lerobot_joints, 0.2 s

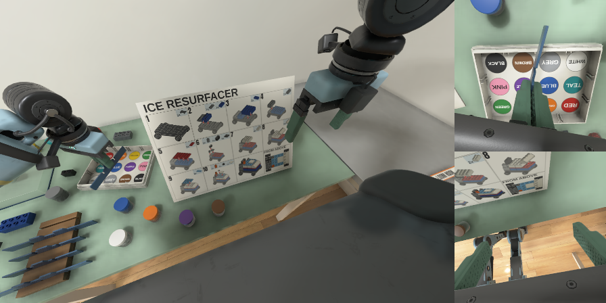R joints 16 131 29 131 126 -72 51, 366 -279 244, 0 0 -100, 0 -100 0, 110. L joints 103 40 -67 94 -104 102 19, 555 238 90, 0 1 -100, 51 86 1, 2. Torso joints 346. Base. Camera 204 -24 478, 57 -20 -80, -33 -95 0
{"right_j1.pos": 16.2, "right_j2.pos": 130.6, "right_j3.pos": 29.4, "right_j4.pos": 130.7, "right_j5.pos": 126.2, "right_j6.pos": -72.0, "right_j7.pos": 50.9, "right_grip.pos": 100, "left_j1.pos": 102.9, "left_j2.pos": 40.4, "left_j3.pos": -66.7, "left_j4.pos": 94.1, "left_j5.pos": -104.1, "left_j6.pos": 102.2, "left_j7.pos": 18.8, "left_grip.pos": 2, "t1.pos": 345.6, "forward.pos": 0.0, "left.pos": 0.0, "turn_left.pos": 0.0}

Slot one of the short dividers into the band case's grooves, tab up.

{"right_j1.pos": 16.3, "right_j2.pos": 130.6, "right_j3.pos": 29.5, "right_j4.pos": 130.7, "right_j5.pos": 126.3, "right_j6.pos": -72.0, "right_j7.pos": 50.9, "right_grip.pos": 100, "left_j1.pos": 104.1, "left_j2.pos": 33.6, "left_j3.pos": -68.7, "left_j4.pos": 87.0, "left_j5.pos": -105.7, "left_j6.pos": 100.9, "left_j7.pos": 30.0, "left_grip.pos": 0, "t1.pos": 345.3, "forward.pos": -0.1, "left.pos": 0.1, "turn_left.pos": 0.0}
